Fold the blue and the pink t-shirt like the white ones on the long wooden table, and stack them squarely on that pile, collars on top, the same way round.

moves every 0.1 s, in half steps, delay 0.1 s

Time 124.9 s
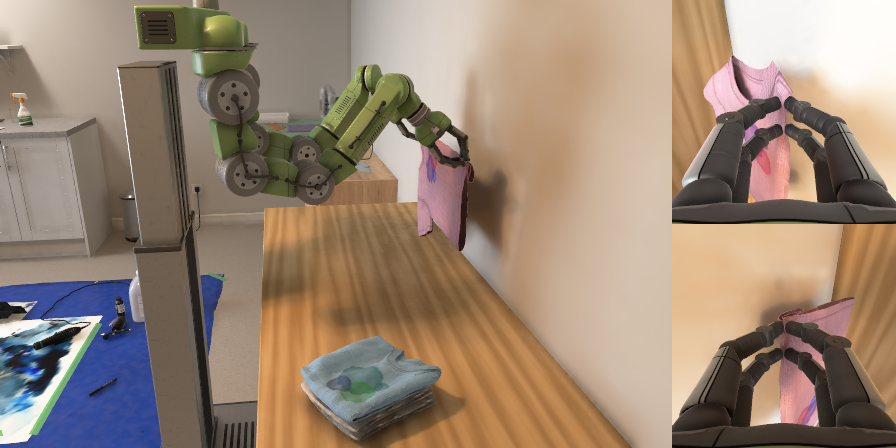C520 R579580582571570508431572493000t518493647i518509647m482507647r482491648e481588554 L569580672571570508569428507000t519506648i518490647m482492646r482508648e472590649

B503449500
B502455500
B501461500
B501469500
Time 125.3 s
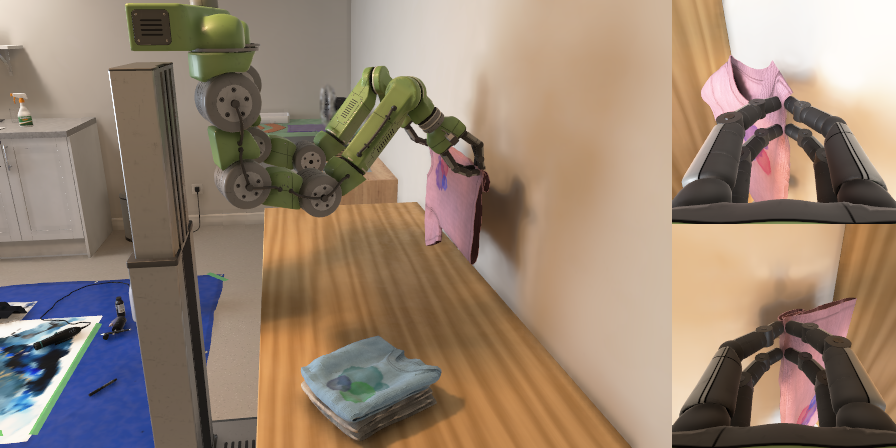C520 R582581563571570508431572493000t518493647i518509647m482507647r482491648e484588535 L572580653571570508569428507000t519506648i518490647m482492646r482508648e475590630

B501477500
B501485500
R497498508498500500500 B500493500
hold
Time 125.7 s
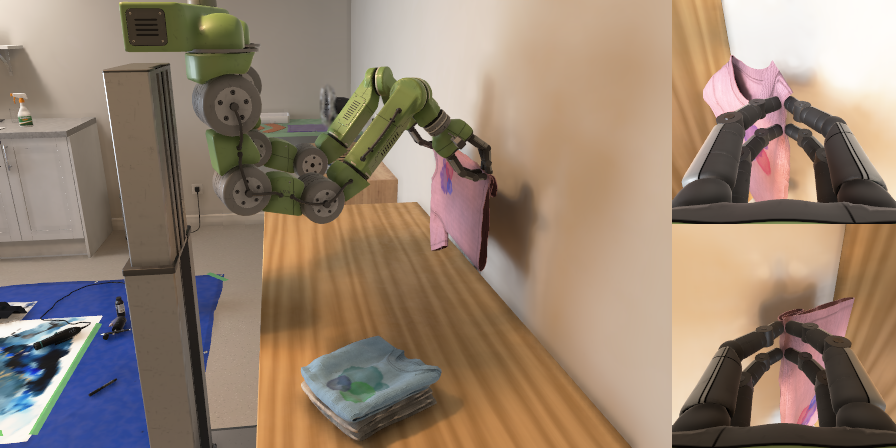C520 R583581556571570508431572492000t518493647i518509647m482507647r482491648e486588528 L573580646571570508569428507000t519506648i518490647m482492646r482508648e476590623

hold
hold
hold
hold
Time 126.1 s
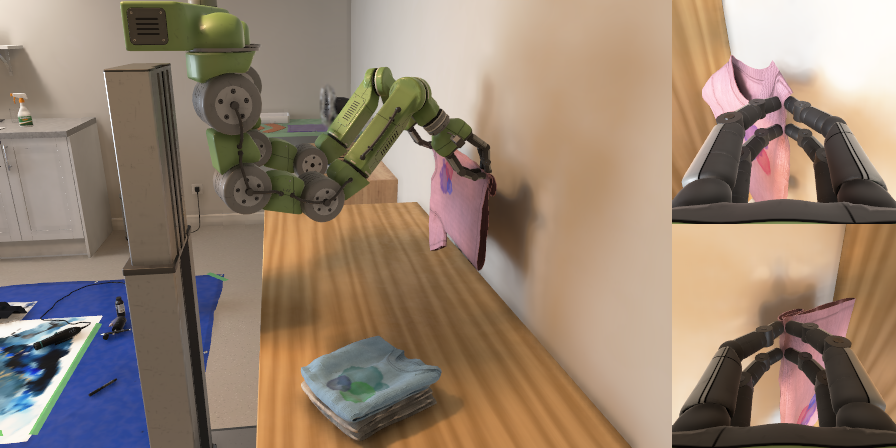C520 R583580557571570508431572492000t518493647i518509647m482507647r482491648e485588528 L573581647571570508569428507000t519506648i518490647m482492646r482508648e476590623

hold
hold
hold
hold
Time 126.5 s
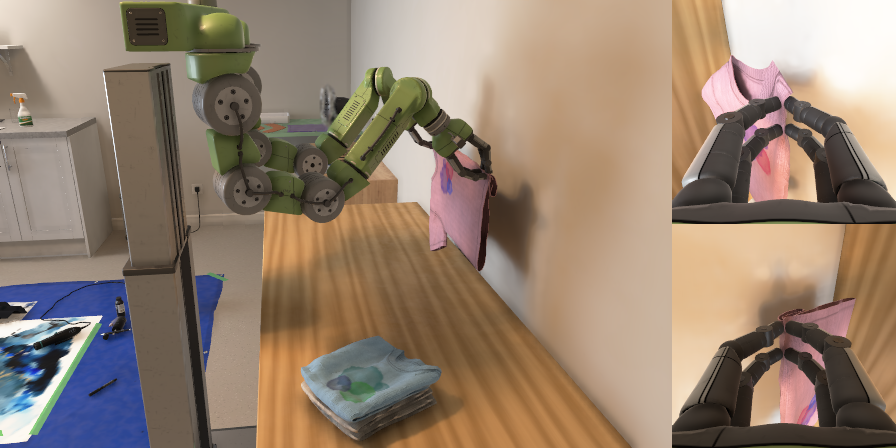C520 R583580556571570508431572492000t518493647i518509647m482507647r482491648e485588528 L573580647571570508569428507000t519506648i518490647m482492646r482508648e476590623

hold
hold
hold
hold
hold
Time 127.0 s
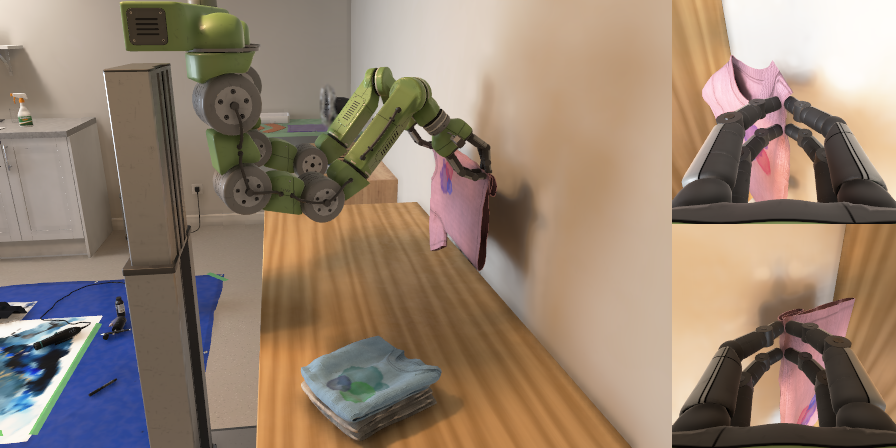C520 R583580557571570508431572492000t518493647i518509647m482507647r482491648e485588528 L573580647571570508569428507000t519506648i518490647m482492646r482508648e476590623

R504510498 L504510498
R512524499 L512522499
R512532499 L512530499
R508530497 L506530498
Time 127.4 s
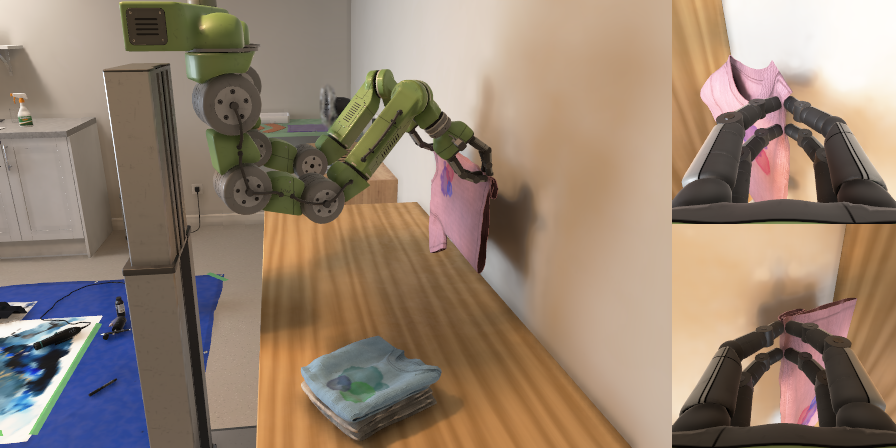C520 R585584557571570508431572492000t518493647i518509647m482507647r482491648e486589527 L575583647571570508569428507000t519506648i518490647m482492646r482508648e476591622

R496530496 L496530496
R486528495 L484528495
R470528496 L470526496
R460526493 L458526495
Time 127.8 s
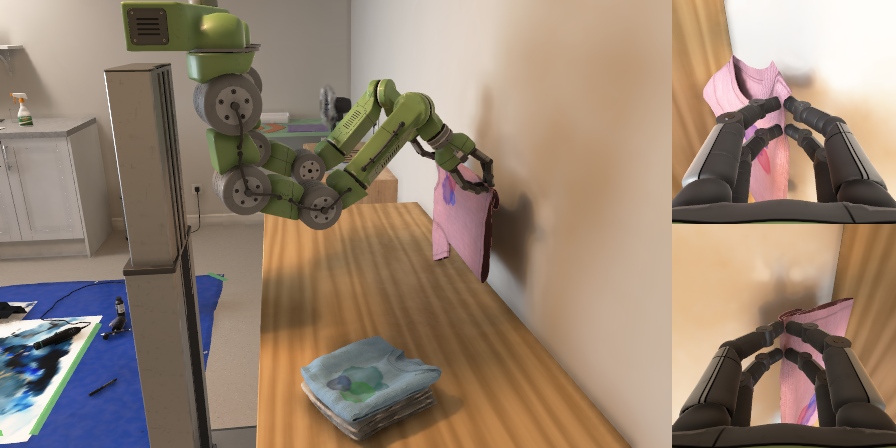C520 R584590556571570508431572492000t518493647i518509647m482507647r482491648e482593526 L574590646571570508569428507000t519506648i518490647m482492646r482508648e471596621

R456526493 L456526495
R456528493 L456528495
R458532495500500502500 L458530495500500502500
R458534493 L460532493
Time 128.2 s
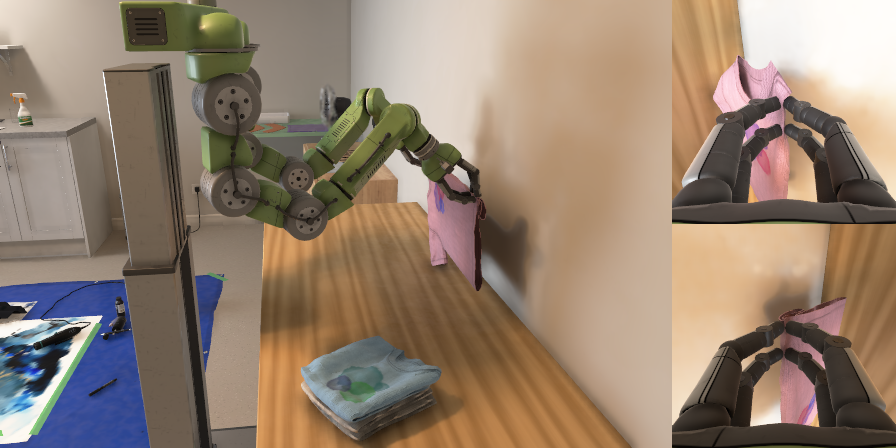C520 R576596555572569508431572492000t518493647i518509647m482507647r482491648e474598523 L565596646572569508569428507000t519506648i518490647m482492646r482508648e463601619

R458534493500500504500 L460532493500500504500
R458532493 L458534493
R458532495500500502500 L456532495500500502500
R456534495500500502500 L456532495500500502500
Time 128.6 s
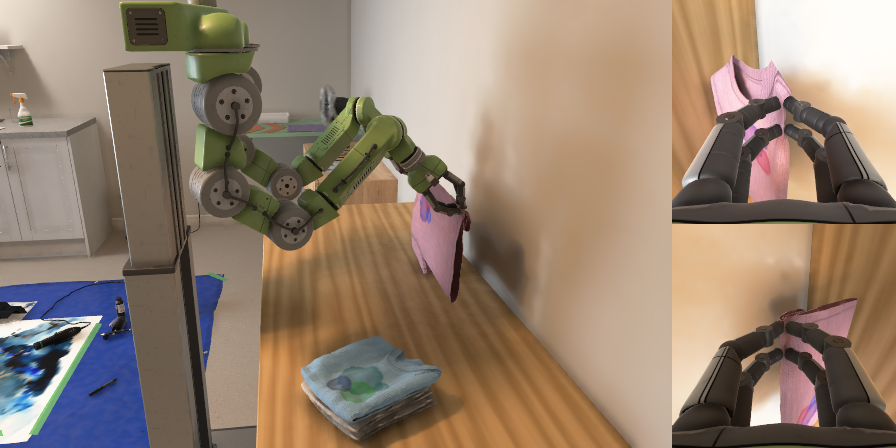C520 R568603554570571508430570492000t518493647i518509647m482507647r482491648e465603520 L557603645570571508571430507000t519506648i518490647m482492646r482508648e454605616

R456534493500500504500 L458532495500500504500
R458534493 L458534493
R458534495500500504500 L458534493500500504500
R458534495 L458534495
